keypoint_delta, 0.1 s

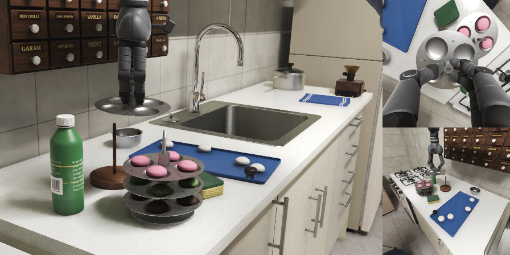R -117 172 928, 0 100 0, 7 0 -100, 9, tips 0 -15 176, 15 17 178, -15 16 177. Camera 1307, 1 25 97, 100 -4 0

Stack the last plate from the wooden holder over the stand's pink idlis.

R533497458502501489501501507t500513494i500487495m500490496
